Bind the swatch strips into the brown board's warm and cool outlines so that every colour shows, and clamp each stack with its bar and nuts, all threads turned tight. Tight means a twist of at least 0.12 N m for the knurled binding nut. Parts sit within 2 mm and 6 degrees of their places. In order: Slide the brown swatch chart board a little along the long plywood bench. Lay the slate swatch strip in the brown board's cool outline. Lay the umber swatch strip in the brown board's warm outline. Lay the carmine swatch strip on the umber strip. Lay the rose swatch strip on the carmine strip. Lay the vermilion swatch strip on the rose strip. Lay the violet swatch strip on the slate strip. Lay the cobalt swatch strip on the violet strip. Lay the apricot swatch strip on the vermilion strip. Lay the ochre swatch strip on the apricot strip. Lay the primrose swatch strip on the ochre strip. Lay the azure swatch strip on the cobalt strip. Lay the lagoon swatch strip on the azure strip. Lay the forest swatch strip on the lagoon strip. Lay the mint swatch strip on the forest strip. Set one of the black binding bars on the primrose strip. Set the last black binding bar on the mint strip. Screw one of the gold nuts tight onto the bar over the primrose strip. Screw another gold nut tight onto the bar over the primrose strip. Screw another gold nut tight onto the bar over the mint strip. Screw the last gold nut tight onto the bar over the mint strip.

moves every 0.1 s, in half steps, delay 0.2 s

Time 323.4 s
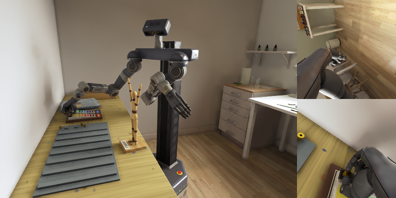C516 R354622557500600500400500496003t516534606i518560608m507544563r490542556l478542551e419590625 L549588496569565531485471594096t515512623i521394624m504394625r487393622l472396602e499589565

R502498501501480498500t500499500i500501500
R500498503501436498500t500497501i500503500
R500498503500412500500e509494560
R502498501500404500500t500498500
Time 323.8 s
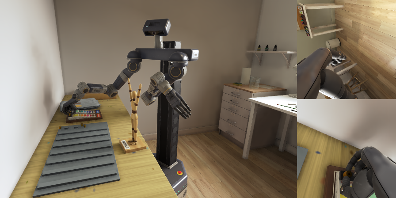C516 R354622557501600500401501487005t516532606i518561608m507543564r490541557l478541552e420590626 L549588496569565531485471594096t515512623i521394624m504394625r487393622l472396602e499589565

R500498500500402500500m500500503r500500502l501500502
R500498500498404499500t501501499i500499499m500500509r500499504l501498505
R500498500498404499500t501505500i500494500m500500510r500499508l501498507
R501496498498404499500i500495500
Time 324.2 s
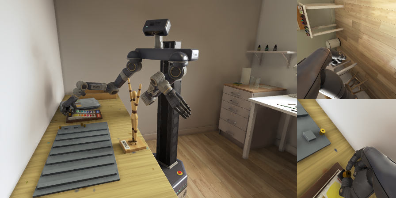C516 R354622557501600501434501425008t516530606i518563608m507543567r490541559l478540554e418586636 L549588497569565531485471594096t515512623i521394624m504394625r487393622l472396602e499589565

R501494498497428500500i500495500
R501496498497468500500t501503498i501495497m500501500
Rt501513492i503486491m500500497r500501498l500501498
Rt503521486i505480485r500500497l501500497
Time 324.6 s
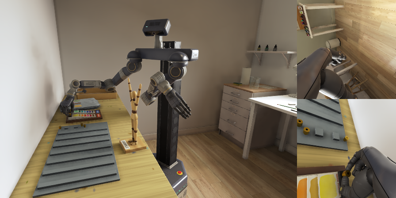C516 R353622557500600500479500402004t518533607i518560609m507543574r490540565l479539559e412580634 L549588496569565531485471594096t515512623i521394624m504394625r487393622l472396602e499589565

Rt502522485i505479484m500500497
Rt502523485i505478484m500500497r500500497l501501497
Rm500500497r500500497l501501497
R504498501i505477484m500500497
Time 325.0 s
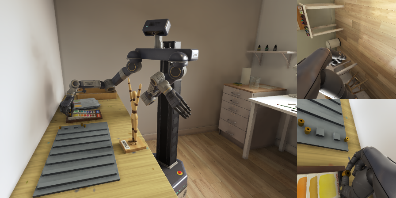C516 R353622557500600500479500402003t518534606i518560608m507544571r490540562l479539556e412580634 L549588497569565531485471594096t515512623i521394624m504394625r487393622l472396602e499589565

Rm500500497r500500497l500500498
hold
Rm500500497r499501497l500500498
hold
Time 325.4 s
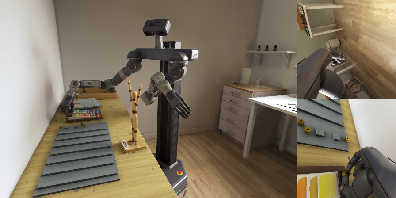C516 R353622557500600500478500402002t518535607i518560608m507543566r490540558l479540553e413580634 L549588497569565531485471594096t515512623i521394624m504394625r487393622l472396602e499589565

R504498501502504501500i505477483m500500497l500501498
R504498501502528501500e508504513
R504498501500550500500m500501498r500502499l500501499
R504498501500560500500
R504498501500556500500
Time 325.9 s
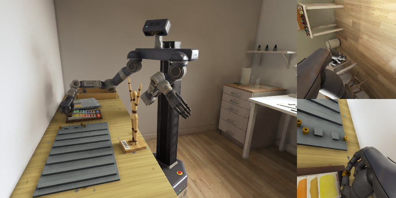C516 R353622557500600500465500406002t516535607i518560608m507544564r490541557l478541551e415582637 L549588496569565531485471594096t515512623i521394624m504394625r487393622l472396602e499589565

R502498501500534500500
hold
hold
hold
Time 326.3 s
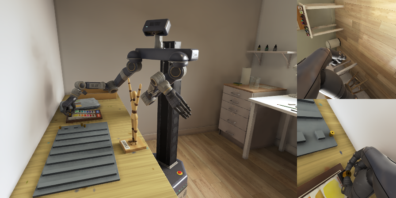C516 R354622557500600499437500422002t514535606i519560608m507545563r490543556l478541551e418585637 L549588496569565531485471594096t515512623i521394624m504394625r487393622l472396602e499589565

hold
Rt508522485m500501500l500501500
R500500503
hold
hold
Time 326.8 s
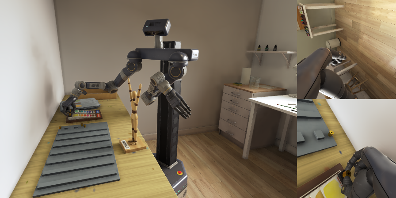C516 R353622557500600500437500422003t515535606i519560608m507545563r490543556l478542551e418585637 L549588496569565531485471594096t515512623i521394624m504394625r487393622l472396602e499589565

R503500502502526501500
R503498502502552501500
R503498502501562498500e507514483
R503498502500558500500
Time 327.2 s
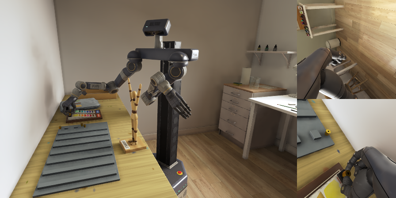C516 R353622558500600500420500440003t515535606i519560608m507545563r490543556l478542551e419587636 L549588496569565531485471594096t515512623i521394624m504394625r487393622l472396602e499589565

R502498501500536500500
R503498500
R503498500500502500500
hold
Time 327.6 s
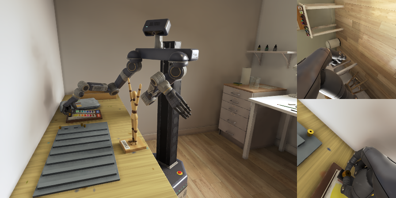C516 R353622558500600500409500459003t515535606i519559608m507545563r490543556l478542551e420589633 L549588496569565531485471594096t515512623i521394624m504394625r487393622l472396602e499589565

R503498500500504500500
R503498502500528500500
R503498502500552500500
R503498502501560498500e488500462
R503498502500558500500
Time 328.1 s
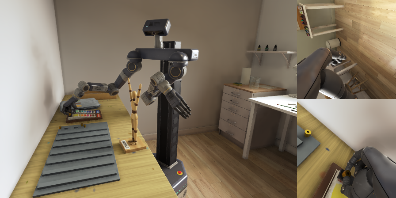C516 R353622558500600500403500477003t515535606i519559608m507545563r490543556l478542551e420590629 L549588497569565531485471594096t515512623i521394624m504394625r487393622l472396602e499589565

R502498501502536501500
R502498501500514500500
Rt508523484i504478484
hold
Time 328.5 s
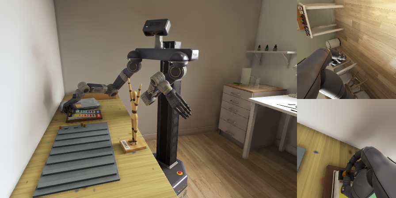C516 R354622558500600500400500504003t515535606i519559608m507545563r490543556l478542551e418590624 L549588496569565531485471594096t515512623i521394624m504394625r487393622l472396602e499589565

R503498500500504500500
R504498501501528498500
R503498502501552498500
R503500502500562500500e481486450
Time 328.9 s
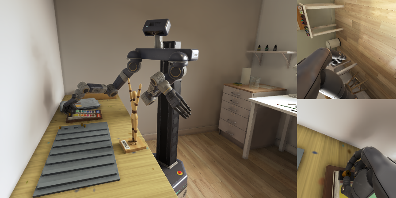C516 R354622558500600500401500514003t515535606i519559608m507545563r490543556l478542551e418589622 L549588497569565531485471594096t515512623i521394624m504394625r487393622l472396602e499589565

R504498501500558500500
R504498501500536500500
hold
hold
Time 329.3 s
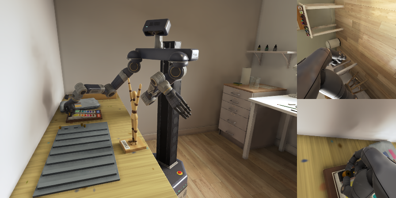C516 R354622559500600500412500548003t514535606i519559608m507545563r490543556l478542551e415587613 L549588496569565531485471594096t515512623i521394624m504394625r487393622l472396602e499589565

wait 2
Rt505513493i501488493
Rt499500500i500499500
Rt500498500i500501500
Rt500497500i500503500
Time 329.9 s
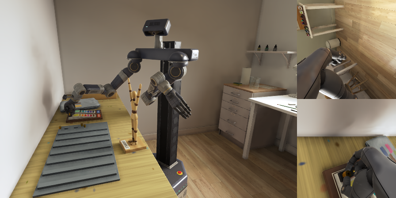C516 R354622559500600500413500550003t514534606i518560608m507545563r490543556l478542551e415587613 L549588496569565531485471594096t515512623i521394624m504394625r487393622l472396602e499589565

Rt501496501i500504500
hold
Rt501499500m500499503r500499502l500499502
Rt502500499m500498507r500497504l501498503
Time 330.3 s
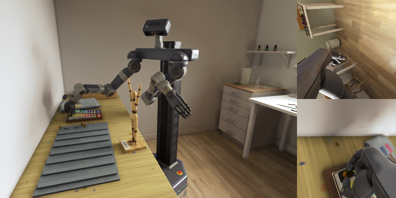C516 R354622559500600500413500550008t514531607i518563608m507545563r490543556l478542551e415587613 L549588497569565531485471594096t515512623i521394624m504394625r487393622l472396602e499589565

R502490501t502497499i499504499m500498507r500498506l501498506
R502476501t502497499m500499507r500499504l500499503
R509466494500496500500i499503499m499500505l500500502
R522462483500486500500t501499500r500500502l500500502
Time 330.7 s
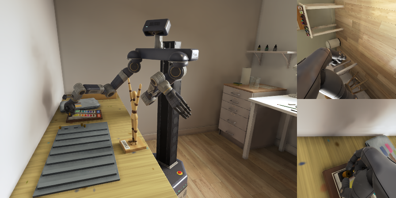C516 R354620559500600500413500550012t516528606i518566608m507543570r490540562l478540556e414587613 L549588496569565531485471594096t515512623i521394624m504394625r487393622l472396602e499589565

R541468470500466500500
R557482457500440500500m500500501r500500502e510510527
R569494448500420500500r500500502l500500502e515514538
R577498444500410500500r500500502e518516537
